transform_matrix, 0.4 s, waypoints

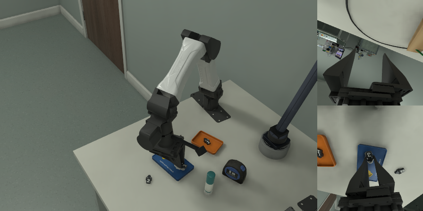R 339 -81 835, -11 9 -99, 83 56 -4, 19. L 287 310 919, 79 -9 -61, -5 98 -21, 75. Camera 726 465 1685, -36 -65 -67, -88 48 0
right matrix: -0.546 0.830 -0.111 0.339 0.826 0.556 0.093 -0.081 0.139 -0.041 -0.989 0.835; gripper: 0.019
left matrix: -0.611 -0.046 0.790 0.287 -0.190 0.978 -0.091 0.310 -0.768 -0.206 -0.606 0.919; gripper: 0.075

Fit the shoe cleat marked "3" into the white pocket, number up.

right matrix: -0.543 0.832 -0.112 0.338 0.831 0.552 0.073 -0.085 0.123 -0.053 -0.991 0.826; gripper: 0.016
